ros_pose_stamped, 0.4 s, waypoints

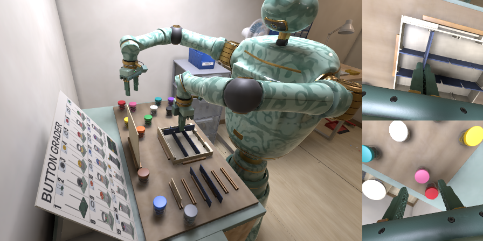R 515 -401 131, 0 0 -100, 76 65 0, 58. L 378 -119 63, 0 0 -100, 7 100 0, 2. Base. Camera 729 470 552, -42 -72 -55, -89 45 9
right_pose: {position: {x: 0.5149, y: -0.4008, z: 0.1307}, orientation: {x: 0.416, y: 0.909, z: 0.001, w: 0.000}}
right_gripper: {position: 0.0580}
left_pose: {position: {x: 0.3784, y: -0.1195, z: 0.0627}, orientation: {x: -0.036, y: -0.999, z: -0.002, w: 0.002}}
left_gripper: {position: 0.0019}
base: {forward: 0.0000, left: 0.0000, turn_left: 0.000}

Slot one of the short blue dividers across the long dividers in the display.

right_pose: {position: {x: 0.5149, y: -0.4007, z: 0.1307}, orientation: {x: 0.416, y: 0.909, z: 0.001, w: 0.000}}
left_pose: {position: {x: 0.3775, y: -0.1199, z: 0.0431}, orientation: {x: -0.036, y: -0.999, z: -0.002, w: 0.002}}
left_gripper: {position: 0.0038}
base: {forward: 0.0000, left: 0.0001, turn_left: 0.000}
